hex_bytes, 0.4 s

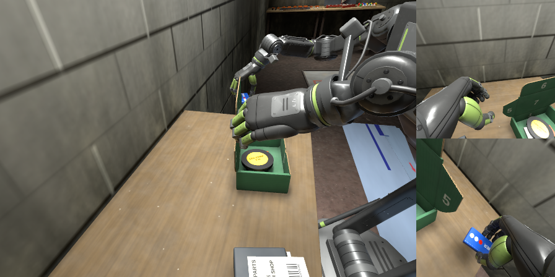R 125 416 915, -1 100 -1, -100 -1 -3, 37, tips 16 20 124, 21 72 125, 5 72 125, -13 70 122, -28 69 109. L 82 241 378, -6 82 58, 98 14 -10, 30, tips 15 -24 124, 21 -69 125, 4 -70 125, -12 -71 122, -27 -72 109. Base. Camera 1356, -4 56 83, 100 6 0

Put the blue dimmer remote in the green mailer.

8FD9A38028037F779AC608008008008008008008008008008047EA7FC8008008008008027FF800800800AD78008008008008008008008008008008008008008008006F579D796
